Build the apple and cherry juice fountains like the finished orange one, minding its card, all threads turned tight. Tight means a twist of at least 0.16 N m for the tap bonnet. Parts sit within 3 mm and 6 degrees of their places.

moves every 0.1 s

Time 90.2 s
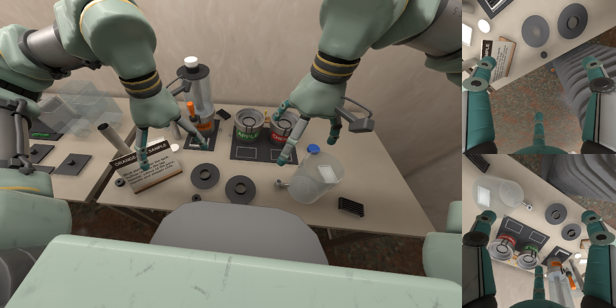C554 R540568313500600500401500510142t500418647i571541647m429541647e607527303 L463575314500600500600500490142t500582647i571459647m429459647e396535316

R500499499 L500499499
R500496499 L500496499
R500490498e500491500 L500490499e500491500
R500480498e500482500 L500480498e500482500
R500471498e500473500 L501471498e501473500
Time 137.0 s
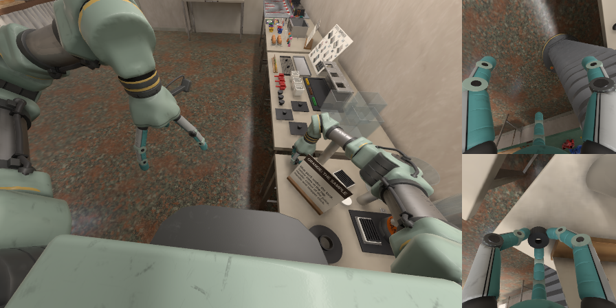C554 R584663361489599491516493401029t500475646i520511646m482510646e604586298 L463574314500600500600500490142t500582647i571459647m429459647e396535315

R500435498
R500431498
R500429498
R500429498t500510496i487493494m512492494e510465504
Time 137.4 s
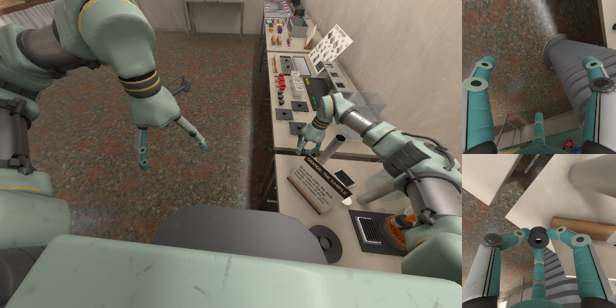C554 R584640361489599492516493401029t500475646i520511646m482510646e611574298 L463574314500600500600500490142t500582647i571459647m429459647e396535316

R500429498t500509497i488494495m511492495
R500429499t500508497i489494495m510493495
R500428499
R500428498
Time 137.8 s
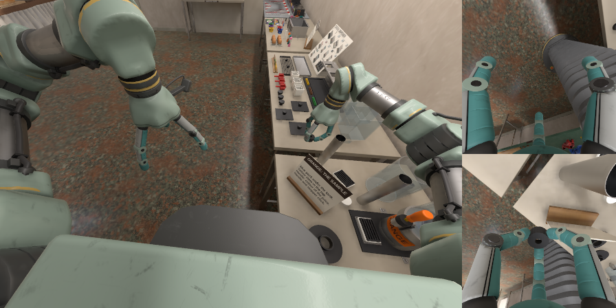C554 R584617361489599492515493401029t500475646i520511646m482510646e615561299 L463574314500600500600500490142t500582647i571459647m429459647e396535316

R500428498
R500429498
R499429498
R499429498
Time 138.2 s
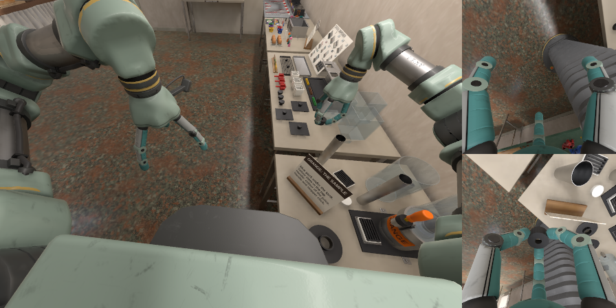C554 R585593361489599492515493401029t500475646i520511646m482510646e615546300 L463574314500600500600500490142t500582647i571459647m429459647e396535316

R499429498
R499448498
R500483498
R500522498e500520504
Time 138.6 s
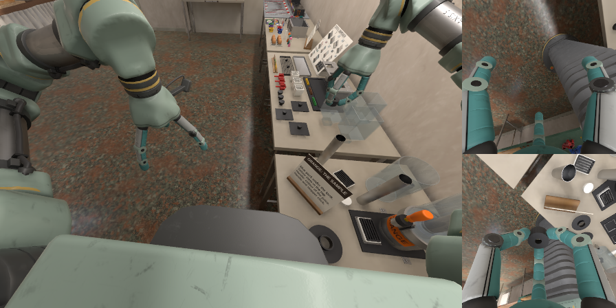C554 R585574361489599492516493401029t500475646i520511646m482510646e613533300 L463574314500600500600500490142t500582647i571459647m429459647e396535316

R500550499
R500563500
R501568499
R500565498
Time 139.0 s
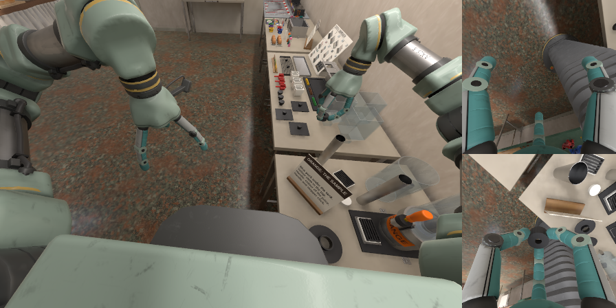C554 R585594361489599491516493401029t500475646i520511646m482510646e614547300 L463575314500600500600500490142t500582647i571459647m429459647e396535315

R499558498
R498543498
R499524498
R499509499
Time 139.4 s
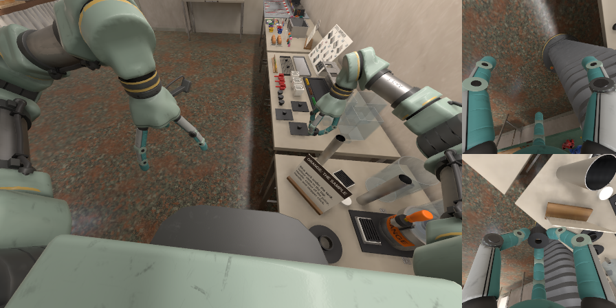C554 R584611360489599491516493401029t500475646i520511646m482510646e615557299 L463575314500600500600500490142t500582647i571459647m429459647e396535316

hold
hold
hold
B499500500
B491500500
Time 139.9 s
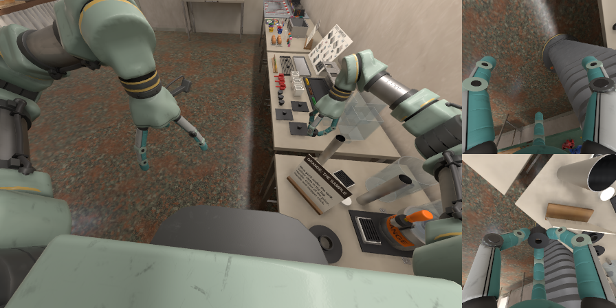C554 R584611361489599491516493401029t500475646i520511646m482510646e615558299 L463575314500600500600500490142t500582647i571459647m429459647e396535315

B476500499
B460500499
B451500499
B450501499
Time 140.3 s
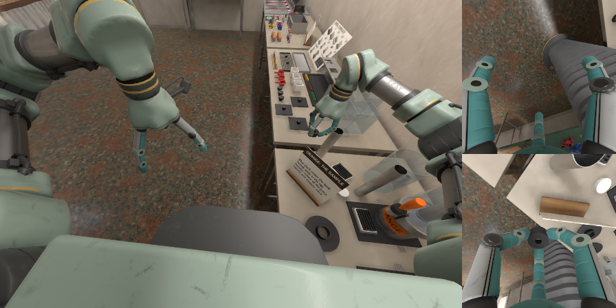C555 R584611358489599491516493401029t500475646i520511646m482510646e616557295 L463575312500600499600500490142t500582647i571459647m429459647e395534312

B458501499
B473500499
Rt500509496m509494496
hold
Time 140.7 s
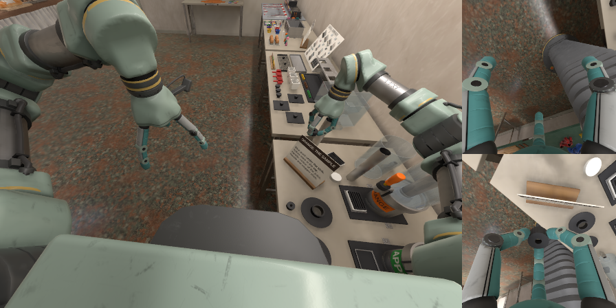C553 R585610363489599492515494401029t500475646i520511646m482510646e615558305 L463574317500600501600500490142t500582647i571459647m429459647e396535321

hold
hold
hold
hold
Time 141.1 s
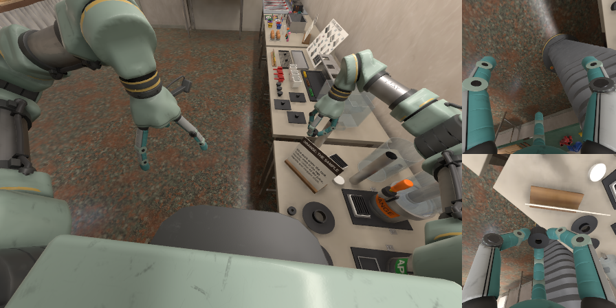C555 R584612360489599491516492402029t500476646i520511646m482510646e615557297 L463575313500600499600500490142t500582647i571459647m429459647e395535313

hold
hold
hold
hold
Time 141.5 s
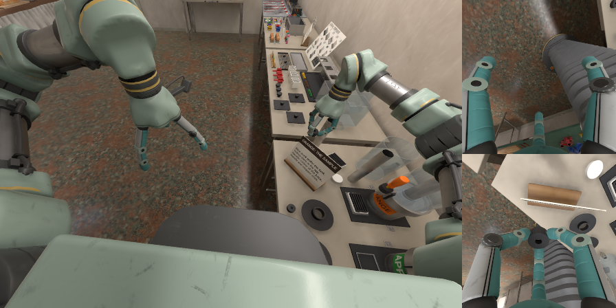C554 R585611361489599491516493401029t500476646i520511646m482510646e615558301 L463574315500600500600500490142t500582647i571459647m429459647e396535317

hold
hold
R502484489500503500500
R506473481500506500500
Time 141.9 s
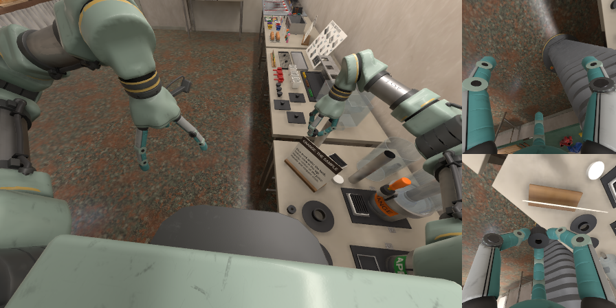C554 R585611360489599491515493401029t500476646i520511646m482510646e615557298 L463575314500600500600500490142t500582647i571459647m429459647e396535315

R513468466500511500500 L500499498
R519473453500514500500
R524482442500517500500
R526488437500519500500t500510496i488493494m511492495
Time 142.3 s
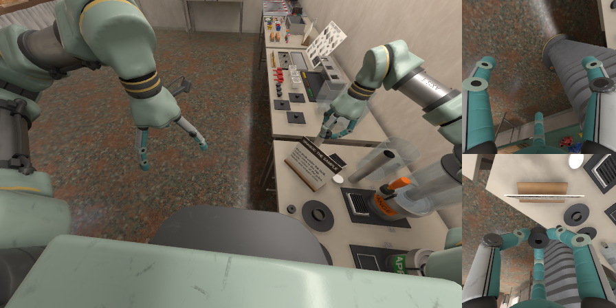C554 R589602350488599493503493400029t500476646i520511646m482510646e627554288 L463575314500600500600500490142t500582647i571459647m429459647e396535316

R527494435500521500500t500511496i486492493m513491494
R527497434500523501500t500513495i485491492m515491493
R526500434499525501500
R526502435499526501500t500511496i488492494m512492494
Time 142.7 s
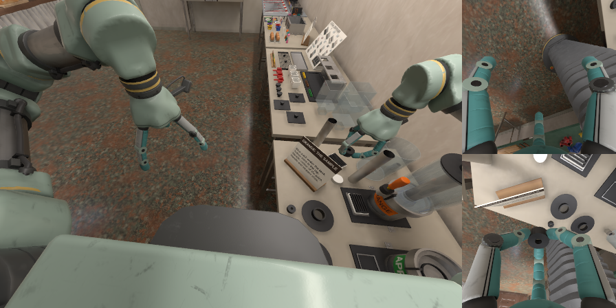C554 R599600325486599497474494404029t500476646i520511646m482510646e639556266 L463575314500600500600500490142t500582647i571459647m429459647e395535316

R527503436499527500500t500508497i490494496m509494496
R530504437499528500500
R532504438499529500500i490494495
R535503439500530500500
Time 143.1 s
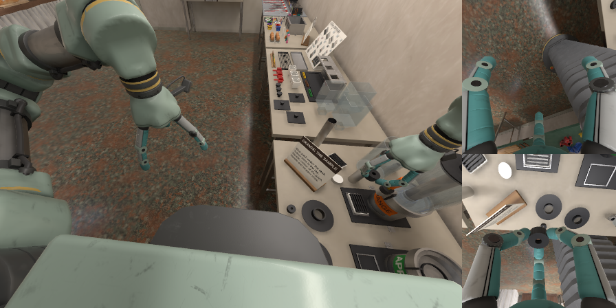C554 R610602304486599501444493417029t500475646i520511646m482510647e646552240 L463575315500600500600500490142t500582647i571459647m429459647e395535316

R537503441500531500500
R539503443500532500500
R542503445500532500500
R544503447500532500500
